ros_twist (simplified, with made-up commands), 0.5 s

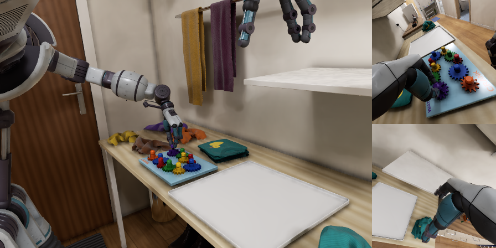R 566 -352 525, 0 0 -100, 100 0 0, 119, tips 21 -14 152, 30 130 154, 6 130 155. L 560 366 79, -7 -2 -100, -26 97 0, 6, tips 21 -38 153, 24 -75 155, 8 -55 83. Camera 165 -845 518, 35 90 -26, 92 -38 -8

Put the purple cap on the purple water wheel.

right_twist: {linear: {x: 0.000, y: 0.000, z: 0.000}, angular: {x: 0.00, y: 0.00, z: 0.00}}
right_gripper: {position: 0.119}
right_thumb: {thumb_x: 0.000, thumb_y: 0.000, thumb_z: 0.000}
right_index: {index_x: 0.000, index_y: 0.000, index_z: 0.000}
right_middle: {middle_x: 0.000, middle_y: 0.000, middle_z: 0.000}
left_twist: {linear: {x: 0.001, y: 0.000, z: -0.020}, angular: {x: 0.00, y: 0.00, z: 0.00}}
left_gripper: {position: 0.000}
left_thumb: {thumb_x: 0.000, thumb_y: 0.000, thumb_z: 0.000}
left_index: {index_x: 0.000, index_y: 0.000, index_z: 0.000}
left_middle: {middle_x: 0.000, middle_y: 0.000, middle_z: 0.000}
